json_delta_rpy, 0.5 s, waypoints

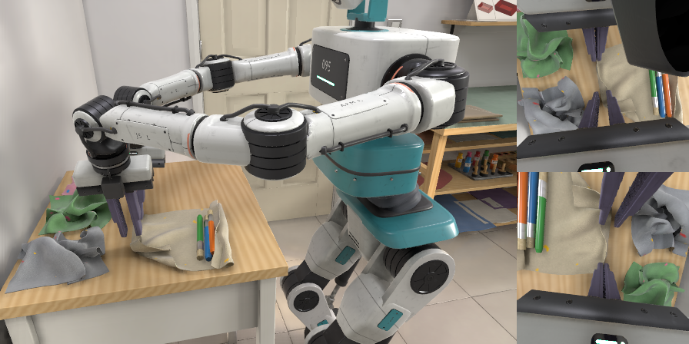R 583 -11 819, 8 11 -99, 100 -4 8, 2. L 585 94 845, -5 -24 -97, -100 4 4, 18. Base. Camera 470 790 1270, -19 -89 -41, -98 21 0

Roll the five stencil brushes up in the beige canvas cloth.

{"right": {"position": {"x": -0.1, "y": -0.5, "z": -1.0}, "rotation": {"roll": 0.0, "pitch": -0.1, "yaw": 0.0}, "grip": 0.04}, "left": {"position": {"x": -7.5, "y": 14.5, "z": 33.2}, "rotation": {"roll": -0.2, "pitch": 0.8, "yaw": 0.1}, "grip": 0.18}}
